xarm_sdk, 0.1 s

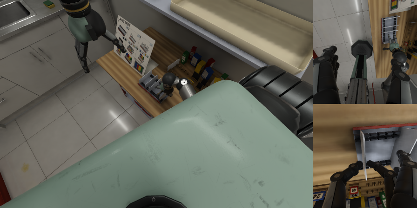R 434 -311 72, 19 -12 -97, 95 27 16, 8, tips 0 -14 144, 23 81 144, 0 12 146, -23 81 144. L 484 -39 503, 0 0 -100, 0 -100 0, 126, tips 0 76 145, 23 -74 147, 0 -74 147, -23 -74 147. Base. Head -31 66. Camera 105 -32 820, 35 -21 -91, -52 -86 0
right.set_servo_cartesian([434.0, -311.3, 72.0, 170.9, 9.3, 104.2])
right.set_gripper_position(57)
right.move_thumb(0.0, -14.0, 144.4)
right.move_index(23.0, 80.7, 143.6)
right.move_middle(0.0, 12.1, 146.2)
right.move_ring(-23.0, 81.1, 143.6)
left.set_servo_cartesian([484.3, -39.3, 502.9, -179.9, 0.1, 0.0])
left.set_gripper_position(850)
left.move_thumb(0.0, 75.7, 144.9)
left.move_index(23.0, -74.0, 146.6)
left.move_middle(0.0, -74.0, 146.6)
left.move_ring(-23.0, -74.0, 146.6)
base.move(0.0, 0.0, 0.0)
head.move(-31.1, 66.0)

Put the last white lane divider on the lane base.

right.set_servo_cartesian([434.9, -312.2, 84.0, 170.9, 9.3, 104.2])
right.set_gripper_position(88)
right.move_thumb(0.0, -16.0, 145.2)
right.move_index(23.0, 94.7, 135.9)
right.move_middle(0.0, 14.9, 146.1)
right.move_ring(-23.0, 95.1, 135.6)
left.set_servo_cartesian([484.3, -39.0, 502.9, -179.9, 0.1, 0.0])
base.move(0.1, 0.2, 0.0)
